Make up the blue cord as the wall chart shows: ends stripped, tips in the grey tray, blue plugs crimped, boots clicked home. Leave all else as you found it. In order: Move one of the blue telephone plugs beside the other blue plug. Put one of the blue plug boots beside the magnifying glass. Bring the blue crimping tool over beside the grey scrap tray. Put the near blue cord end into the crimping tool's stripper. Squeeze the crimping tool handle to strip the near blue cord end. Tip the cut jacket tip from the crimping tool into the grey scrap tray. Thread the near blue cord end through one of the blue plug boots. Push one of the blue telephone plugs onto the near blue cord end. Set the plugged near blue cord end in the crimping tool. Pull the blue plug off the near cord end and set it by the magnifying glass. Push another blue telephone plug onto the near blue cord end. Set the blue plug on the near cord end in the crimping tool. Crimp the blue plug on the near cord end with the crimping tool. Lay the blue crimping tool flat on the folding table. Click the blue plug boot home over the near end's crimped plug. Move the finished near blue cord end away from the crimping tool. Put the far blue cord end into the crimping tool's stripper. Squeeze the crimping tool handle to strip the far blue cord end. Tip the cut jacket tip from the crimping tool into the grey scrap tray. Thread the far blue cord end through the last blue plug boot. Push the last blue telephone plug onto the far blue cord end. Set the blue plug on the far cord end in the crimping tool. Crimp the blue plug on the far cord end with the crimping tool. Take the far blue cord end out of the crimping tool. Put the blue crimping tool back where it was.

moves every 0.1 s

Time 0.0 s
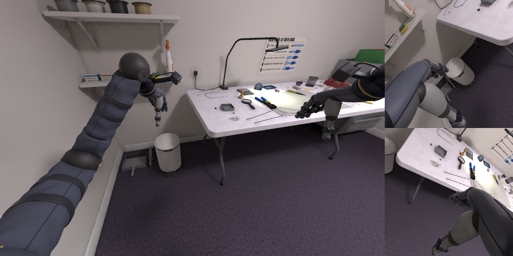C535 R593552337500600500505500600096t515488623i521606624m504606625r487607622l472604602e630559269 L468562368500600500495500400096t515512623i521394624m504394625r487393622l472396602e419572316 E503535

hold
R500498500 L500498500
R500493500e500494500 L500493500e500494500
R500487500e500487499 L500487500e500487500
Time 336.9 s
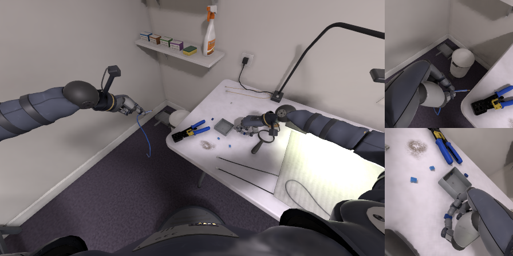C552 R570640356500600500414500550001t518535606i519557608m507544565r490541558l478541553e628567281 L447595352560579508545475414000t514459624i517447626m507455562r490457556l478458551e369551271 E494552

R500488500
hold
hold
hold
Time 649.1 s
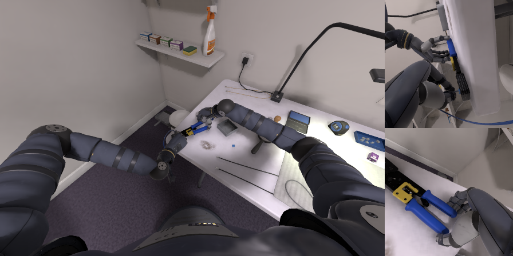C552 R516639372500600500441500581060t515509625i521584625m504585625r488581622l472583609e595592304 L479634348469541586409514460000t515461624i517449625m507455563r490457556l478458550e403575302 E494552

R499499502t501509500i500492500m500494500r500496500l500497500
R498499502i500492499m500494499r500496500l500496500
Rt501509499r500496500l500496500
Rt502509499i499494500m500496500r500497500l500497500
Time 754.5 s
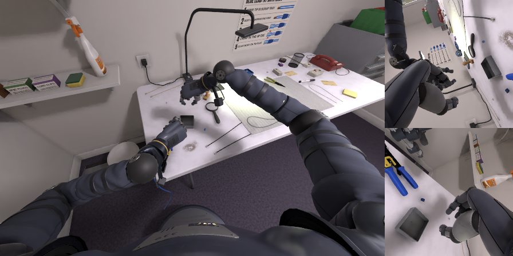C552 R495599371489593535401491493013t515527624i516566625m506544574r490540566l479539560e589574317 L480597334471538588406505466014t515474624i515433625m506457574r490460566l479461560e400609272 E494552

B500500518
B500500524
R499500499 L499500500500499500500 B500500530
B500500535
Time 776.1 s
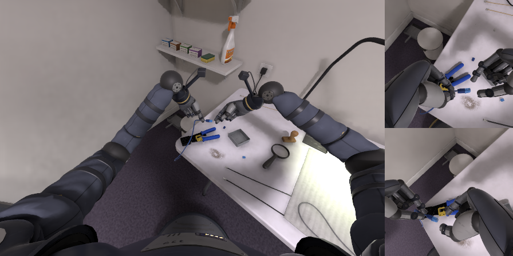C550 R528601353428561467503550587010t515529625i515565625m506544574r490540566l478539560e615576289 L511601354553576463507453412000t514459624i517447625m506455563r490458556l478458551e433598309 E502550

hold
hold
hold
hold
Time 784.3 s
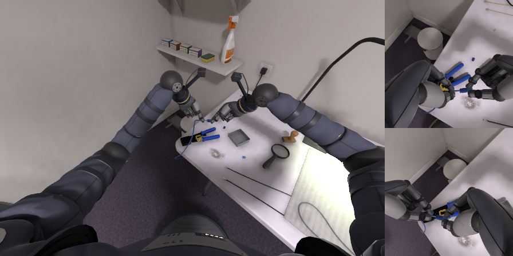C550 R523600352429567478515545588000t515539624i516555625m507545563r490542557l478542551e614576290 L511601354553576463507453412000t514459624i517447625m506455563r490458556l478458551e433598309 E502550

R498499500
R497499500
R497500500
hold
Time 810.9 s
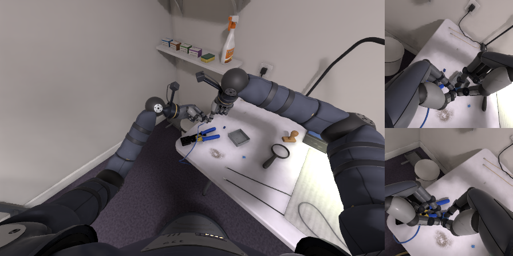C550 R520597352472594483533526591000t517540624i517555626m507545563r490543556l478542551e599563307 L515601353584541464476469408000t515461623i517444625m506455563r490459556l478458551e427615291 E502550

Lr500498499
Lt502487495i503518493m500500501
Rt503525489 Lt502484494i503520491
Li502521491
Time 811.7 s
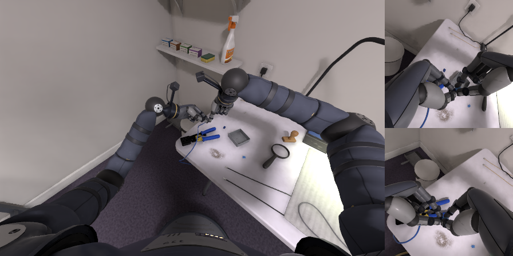C550 R520597352472594483533526591000t517539625i517555626m507545563r490543556l478542551e599563307 L515601353584541464476469408000t515460623i516445625m506455563r490457556l478458551e427615291 E502550

Rt500504499i500496499
Rt500499500i499501500
Rt500498500i499502500
Rt500498499i499503499
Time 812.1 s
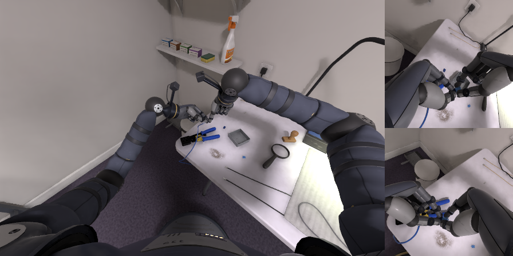C550 R520597352472594483533526591000t517536625i517557626m507545563r490543556l478542551e599563307 L515601353584541464476469408000t515461623i516445625m506455562r490457556l478458551e427615291 E502550

Rt500496499i499505499m500500501r500500501l500500501
Rt499493499i498507500m500498504r500499502l501498503
Rt499493499m500499503r500498506l501497504
Rt499496500m500499506r500499504l500499504
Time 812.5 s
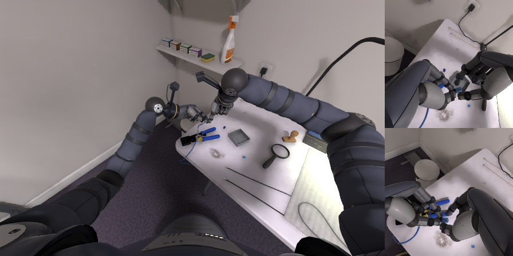C550 R520598352472594483533526591009t516530624i515563626m507544566r490542559l479540554e599563307 L515601353584541464476469408000t515461623i516445625m506455562r490457556l478458551e427615291 E502550

Rt499500501l500500503
Rr500500502l500500503
Rt500501500m499500502
Rm499500502r500500502
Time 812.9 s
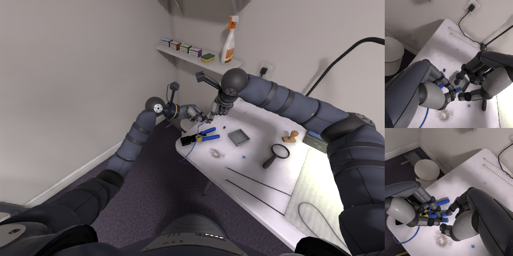C550 R520598352472594483533526591009t515529625i515565626m506543571r490541563l478540558e599563307 L515601353584541464476469408000t515461623i516445625m506455562r490457556l478458551e427615291 E502550

Rm500500502r500500502l501500501
Rm500500502
R501499500m500500502r500500502l500500501
R506497499r500499501
R510494499m500501501r500499501
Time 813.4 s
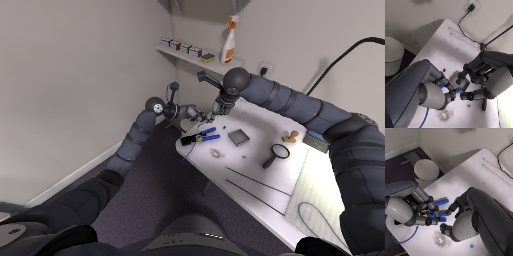C550 R522597352472594483533526591009t515529624i515565626m506543574r490541566l478539559e600563306 L515601353584541464476469408000t515461623i516445625m506455562r490457556l478458551e427615291 E502550

R511494499
R510495499
R505497499
hold
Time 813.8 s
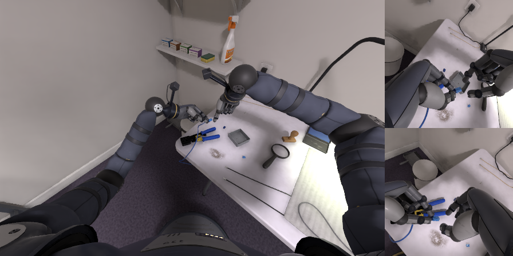C550 R525595352472594483533526591009t515529624i515565626m506544574r490540566l478540559e602562305 L515601353584541464476469408000t515461623i516445625m506455562r490457556l478458551e427615291 E502550

hold
R506496503502495499500 L496500500505503504500
R512492506504489498500 L493500499511505508500
R514490508505488497500 L491500499513506510500
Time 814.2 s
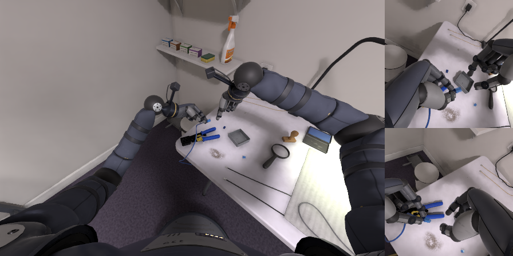C550 R529593353476596484524522595009t515529624i515565626m506544574r490540566l478540559e605561303 L513601352579551465474476406000t515461623i516445625m506455562r490457556l478458551e425613292 E502550

R512492510505488497500 L491501498512506511500
R509494513505488498500 L492500498512506511500
R506496516505488498500 L492501499512506511500
R503498517505488497500 L492502498512506511500
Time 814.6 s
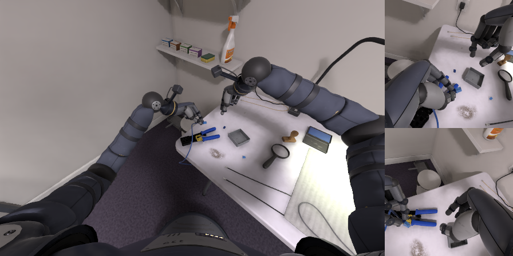C550 R532590360482598487507514599009t515529624i515565626m506544574r490540566l478540559e607560301 L508602352566569469468489406000t515461623i516445625m506455562r490457556l478458551e421610294 E502550

R499501517505488497500 L492502498512506510500
R495503517505488498500e496500503 L492502498511506510500t504484494
R494505516505488498500e496500503 L492502498512505511500
R493507515505488498500e496501503 L493502498512506511500
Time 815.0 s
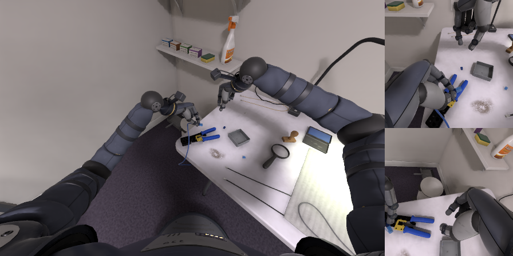C550 R531592367488599491489508599009t515529624i515565626m506544574r490540566l478540559e606560303 L504604351551583478461500408000t516461623i516446625m506455562r490457556l478458551e417607296 E502550

R491508513505488498500 L493503498512506510500
R490508513505488498500 L493503498512506510500
R490509512505488497500 L493504497512506511500
R490510511505489497500 L493505497512506511500
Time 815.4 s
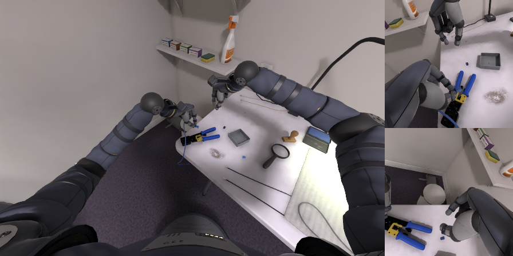C550 R527596373493600496471502596009t515529624i515565626m506544574r490540566l478540559e603561305 L501606351535593491452509413000t516461624i516446625m506455562r490457556l478458551e413604297 E502550

R490511510505489498500 L493505497512506510500
R490512510505488498500 L493505498512506510500
R489512509505488498500 L494505497512506511500
R489511508505488498500 L495506497512505511500
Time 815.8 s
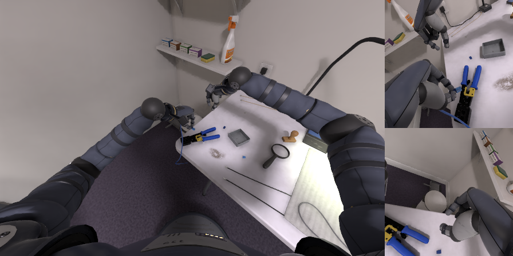C550 R522601378497600503454496589009t515529624i515565626m506544574r490540566l478540559e599564306 L497608350520598506442516420000t516461624i516446625m506455562r490457556l478458551e410602296 E502550

R489512508505488498500 L495506497512505511500
R489513507505488498500 L495507497511506510500
R489513506505488498500 L494507498511506510500
R489513506505488498500 L495508498512506511500
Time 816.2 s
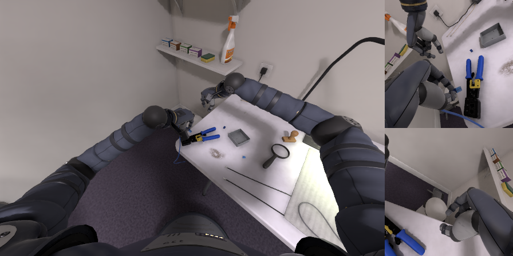C550 R517607381499600510438492578009t515529624i515565626m506544574r490540566l478540559e596567308 L494611350505597522433520429000t516461624i516446625m506455562r490457556l478458551e407601295 E502550

R489514505504488497500 L496509497512506511500
R490515504504488497500 L496509497512506510500
R490514504505488498500 L496509498512506510500
R490514503505488498500 L496509497512506511500
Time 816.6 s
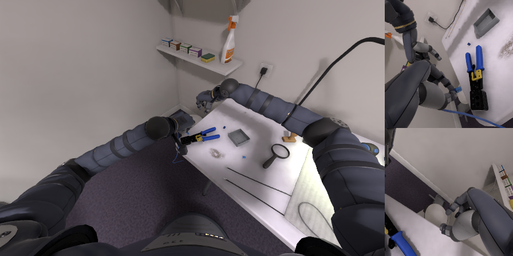C550 R513613383501599516425490565009t515529624i515565626m506544574r490540566l478540559e593570309 L492615350493592540423520439000t516461624i516446625m506455562r490457556l478458551e405601293 E502550

R490515502505488498500 L497510497512506511500
R491516502505488498500 L498511497512506510500
R491516501505488498500 L498511498512506510500t502483493
R491516500505488498500 L498511498512506511500
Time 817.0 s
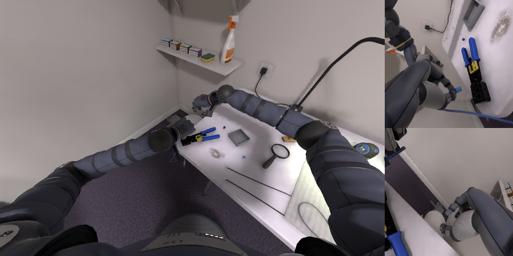C550 R509620384501597524414489549009t515529624i515565626m506544574r490540566l478540559e589573309 L491619349483581557415517450000t516461623i516446625m506455562r490457556l478458551e403602291 E502550

R491517499505488498500e494505501 L498511498512506511500
R492516499505488497500 L498511498512506510500
R493516498505488497500 L499512498512506510500
R493517497504488498500 L499512498512505511500e497502496
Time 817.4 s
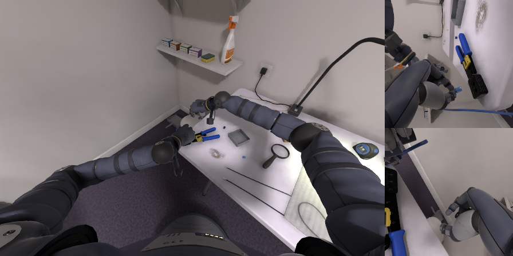C550 R505627384500595531406490532009t515529624i515565626m506544574r490540566l478540559e587576310 L490624349477566572409511460000t515461623i516446625m506455562r490457556l478458551e401604288 E502550

R494517496504488498500 L499512498512505511500
R495517495505488498500 L500512498512506510500
R495516495505489498500 L500512498511506510500
R496510497 L500510499507504506500
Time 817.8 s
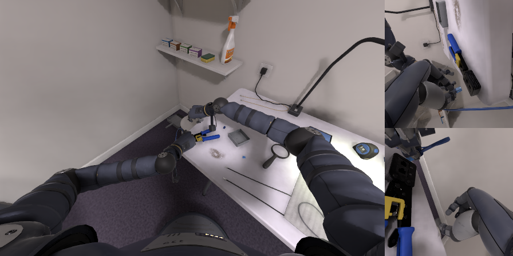C550 R503634382497593537402491515009t515529624i515565626m506544574r490540566l478540559e585580309 L489629349475549584405503469000t515461623i516446625m506455562r490457556l478458551e400605286 E502550

R498503499501498500500 L500509500
R500500499500499500500 L500508500500500500500
L500505500
L500502500
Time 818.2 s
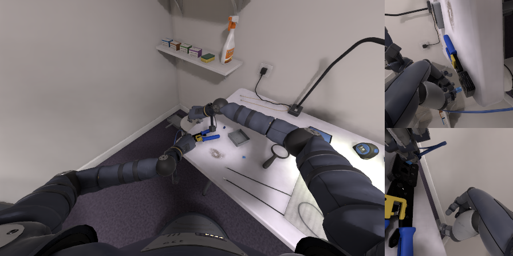C550 R503635382497593537401491514009t515529624i515565626m506544574r490540566l478540559e584581309 L489631349475548584405503470000t515461623i516446625m506455562r490457556l478458551e400606285 E502550

hold
Lt502484494
hold
hold
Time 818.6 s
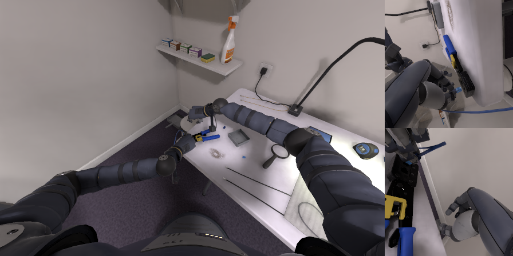C550 R503635382497593537401491514009t515529624i515565626m506544574r490540566l478540559e584581309 L489631349475548584405503470000t515461624i516446625m506455562r490457556l478458551e400606285 E502550

hold
hold
R501500500
hold
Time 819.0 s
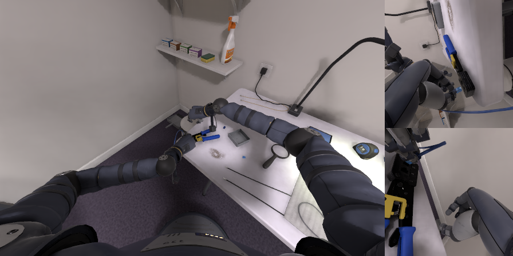C550 R503635382497593537401491514009t515529624i515565626m506544574r490540566l478540559e585581309 L489631349475548584405503470000t515461624i516446625m506455562r490457556l478458551e400606285 E502550

hold
hold
hold
hold
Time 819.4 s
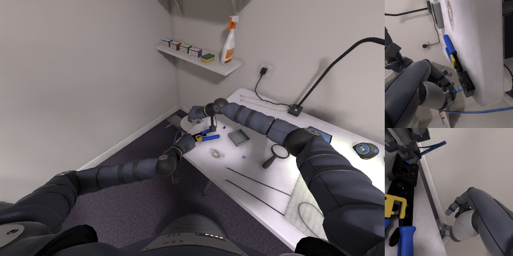C550 R503635382497593537401491514009t515529624i515565626m506544574r490540566l478540559e585581309 L489631349475548584405503470000t515461624i516446625m506455562r490457556l478458551e400606285 E502550

hold
hold
hold
hold
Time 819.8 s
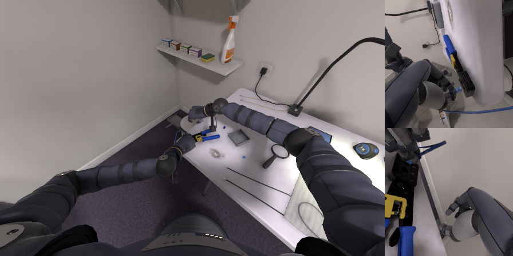C550 R503635382497593537401491514009t515529624i515565626m506544574r490540566l478540559e585581309 L489631349475548584405503470000t515461624i516446625m506455562r490457556l478458551e400606285 E502550

hold
hold
hold
hold
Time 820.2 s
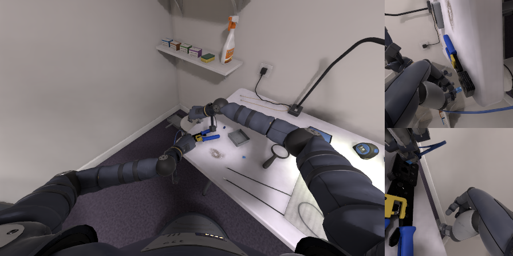C550 R503635382497593537401491514009t515529624i515565626m506544574r490540566l478540559e585581309 L489631349475548584405503470000t515461624i516446625m506455562r490457556l478458551e400606285 E502550

hold
hold
hold
hold
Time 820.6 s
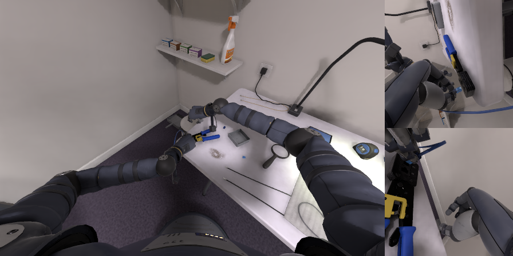C550 R503635382497593537401491514009t515529624i515565626m506544574r490540566l478540559e585581309 L489631349475548584405503470000t515461624i516446625m506455562r490457556l478458551e400606285 E502550

hold
hold
hold
hold
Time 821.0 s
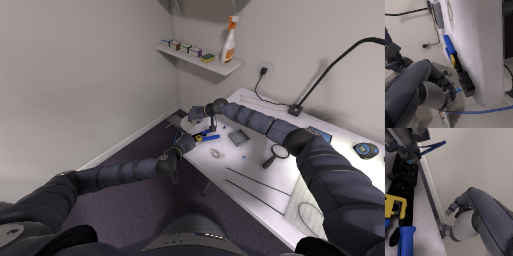C550 R503635382497593537401491514009t515529624i515565626m506544574r490540566l478540559e585581309 L489631349475548584405503470000t515461624i516446625m506455562r490457556l478458551e400606285 E502550

hold
hold
hold
hold
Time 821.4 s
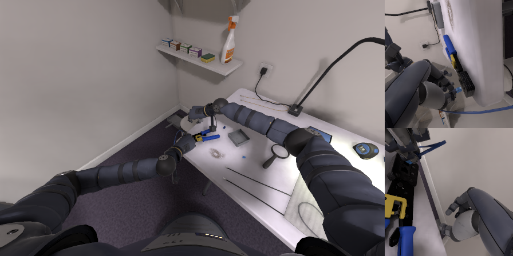C550 R503635382497593537401491514009t515529624i515565626m506544574r490540566l478540559e585581309 L489631349475548584405503470000t515461624i516446625m506455562r490457556l478458551e400606285 E502550

hold
hold
hold
hold
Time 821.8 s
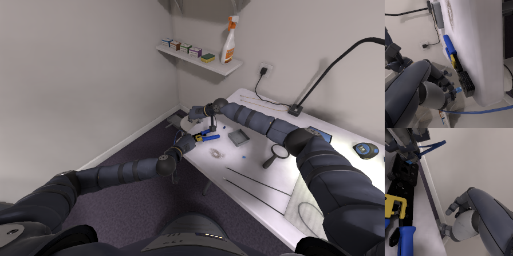C550 R503635382497593537401491514009t515529624i515565626m506544574r490540566l478540559e585581309 L489631349475548584405503470000t515461624i516446625m506455562r490457556l478458551e400606285 E502550

hold
hold
hold
hold
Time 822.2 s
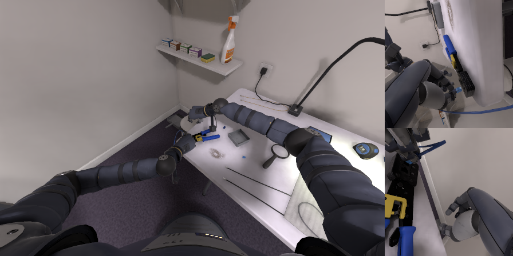C550 R503635382497593537401491514009t515529624i515565626m506544574r490540566l478540559e585581309 L489631349475548584405503470000t515461624i516446625m506455562r490457556l478458551e400606285 E502550

hold
hold
hold
hold
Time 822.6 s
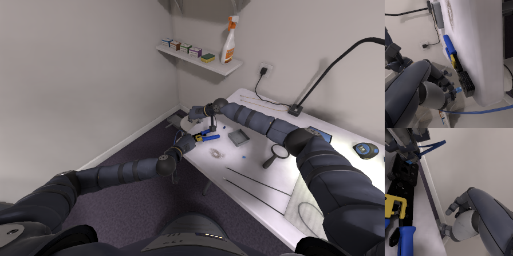C550 R503635382497593537401491514009t515529624i515565626m506544574r490540566l478540559e585581309 L489631349475548584405503470000t515461624i516446625m506455562r490457556l478458551e400606285 E502550

hold
hold
hold
hold
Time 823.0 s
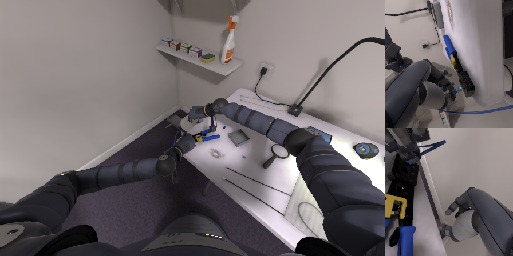C550 R503635382497593537401491514009t515529624i515565626m506544574r490540566l478540559e585581309 L489631349475548584405503470000t515461624i516446625m506455562r490457556l478458551e400606285 E502550

hold
hold
hold
hold
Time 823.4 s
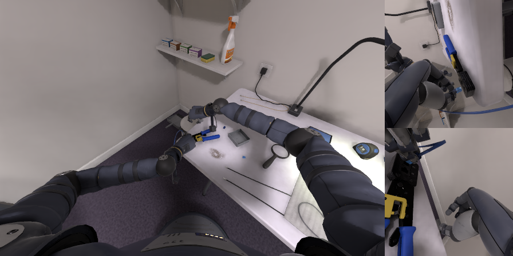C550 R503635382497593537401491514009t515529624i515565626m506544574r490540566l478540559e585581309 L489631349475548584405503470000t515461624i516446625m506455562r490457556l478458551e400606285 E502550

hold
hold
hold
hold
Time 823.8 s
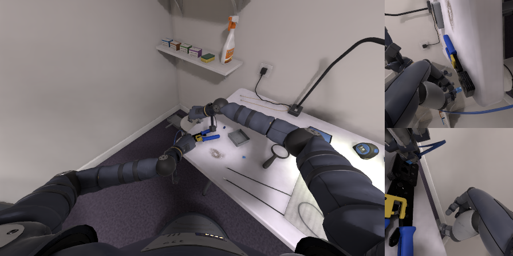C550 R503635382497593537401491514009t515529624i515565626m506544574r490540566l478540559e585581309 L489631349475548584405503470000t515461624i516446625m506455562r490457556l478458551e400606285 E502550

hold
hold
hold
hold
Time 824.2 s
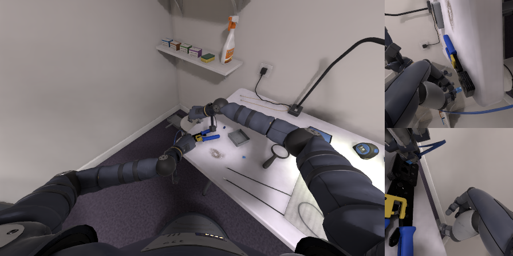C550 R503635382497593537401491514009t515529624i515565626m506544574r490540566l478540559e585581309 L489631349475548584405503470000t515461624i516446625m506455562r490457556l478458551e400606285 E502550

hold
hold
hold
L500501500501501502500
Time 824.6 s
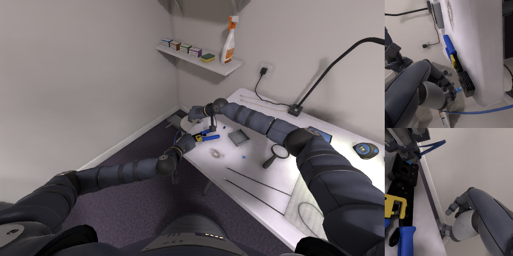C550 R503635382497593537401491514009t515529624i515565626m506544574r490540566l478540559e585581309 L489631349475548584405503470000t515461624i516446625m506455562r490457556l478458551e400606285 E502550

L501502500501502504500
L501502500501502505500
L500502500501502505500
L500503499501502506500
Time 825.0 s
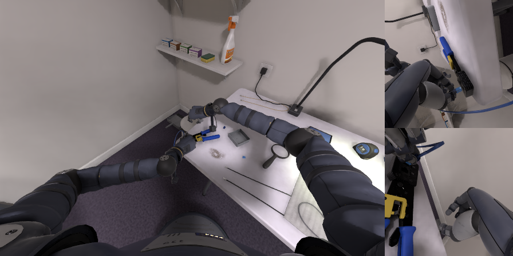C550 R503635382497593537401491514009t515529624i515565626m506544574r490540566l478540559e585581309 L490632349474544586404496473000t515461624i516446625m506455562r490457556l478458551e401606286 E502550

L500503499501502505500
L501502500501501503500
hold
hold
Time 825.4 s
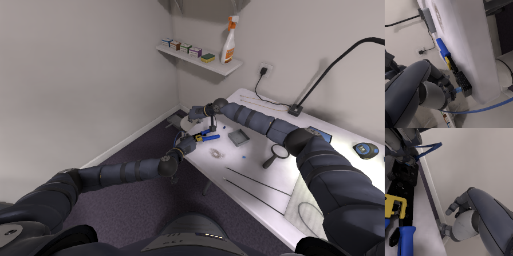C550 R503635382497593537401491514009t515529624i515565626m506544574r490540566l478540559e585581309 L490633349473542587404492474000t515461624i516446625m506455562r490457556l478458551e401605286 E502550

hold
hold
hold
hold
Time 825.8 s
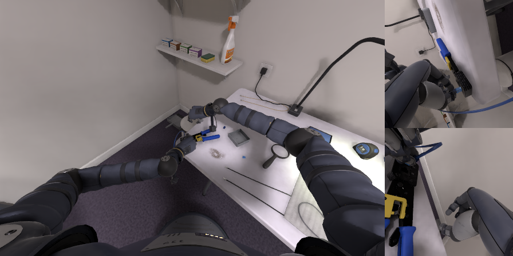C550 R503635382497593537401491514009t515529624i515565626m506544574r490540566l478540559e585581309 L490633349473542587404493474000t515461624i516446625m506455562r490457556l478458551e401605286 E502550

hold
hold
hold
hold
